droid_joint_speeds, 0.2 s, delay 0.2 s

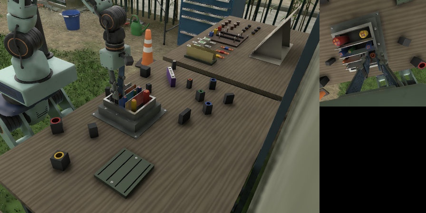R joints -30 12 -19 119 5 50 10, 414 85 127, 0 0 -100, -5 -100 0, 19. Torso joints 336. Base. Camera 936 -522 660, -39 70 -60, 86 52 5

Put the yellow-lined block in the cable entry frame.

[0.00, 0.00, 0.00, 0.00, 0.00, 0.00, 0.00, 0.76, 0.000, 0.000, 0.000, 0.00]
